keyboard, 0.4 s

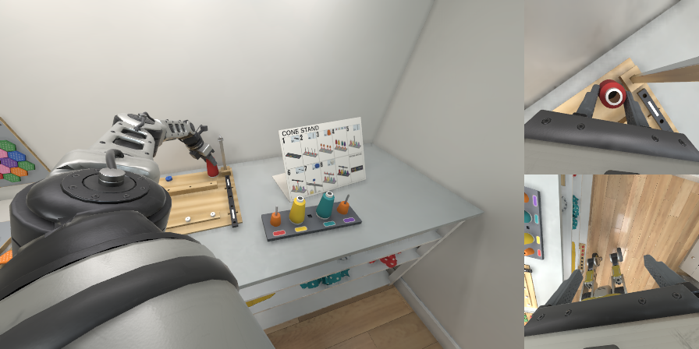R 352 161 16, 0 100 0, 65 0 -76, 110. L -246 462 692, 22 91 34, 84 0 -54, 43. Base. Head 49 38. Camera 553, 0 62 79, 100 0 0

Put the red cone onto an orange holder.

L> r44 q2 x6
